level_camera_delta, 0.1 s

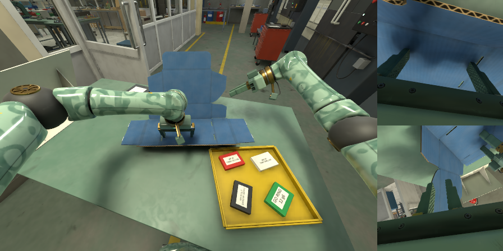R 195 300 493, -79 60 14, -33 -23 -91, 21. L -48 423 354, 0 97 26, -100 0 -2, 110. Base. Head 0 46. Camera 440, 0 72 69, 100 0 0

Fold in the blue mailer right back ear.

R509504509488513497497 L500506501500500499500 B500500500 E501500
